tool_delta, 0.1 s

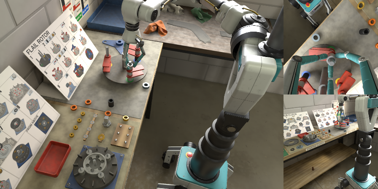R -20 687 840, -2 100 -2, -100 -2 -3, 25, tips 0 -17 199, 18 10 200, -17 9 199. Base. Camera 1624, 4 73 68, 100 -5 0

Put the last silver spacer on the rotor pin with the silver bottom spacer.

R509506478500500500505t500496500i503501500m498502500 B500500500
